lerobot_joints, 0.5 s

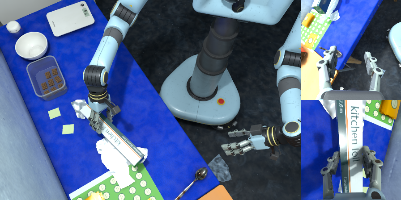R joints 12 30 94 35 -76 119, 526 -396 108, 44 10 -89, 81 -47 35, 55. L joints 18 1 91 47 -94 -105, 489 82 134, 11 -72 -68, -90 23 -38, 66. Torso joints 410. Camera 795 -134 1070, -39 -10 -91, -24 97 -1
{"right_j1.pos": 11.8, "right_j2.pos": 30.0, "right_j3.pos": 93.7, "right_j4.pos": 35.3, "right_j5.pos": -75.5, "right_j6.pos": 118.9, "right_grip.pos": 53, "left_j1.pos": 17.6, "left_j2.pos": 1.0, "left_j3.pos": 90.5, "left_j4.pos": 47.5, "left_j5.pos": -94.1, "left_j6.pos": -104.7, "left_grip.pos": 64, "t1.pos": 410.0}

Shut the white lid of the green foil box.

{"right_j1.pos": 13.4, "right_j2.pos": 34.2, "right_j3.pos": 100.3, "right_j4.pos": 38.7, "right_j5.pos": -80.8, "right_j6.pos": 123.5, "right_grip.pos": 44, "left_j1.pos": 19.9, "left_j2.pos": 1.3, "left_j3.pos": 97.7, "left_j4.pos": 48.8, "left_j5.pos": -99.6, "left_j6.pos": -98.8, "left_grip.pos": 64, "t1.pos": 364.9}
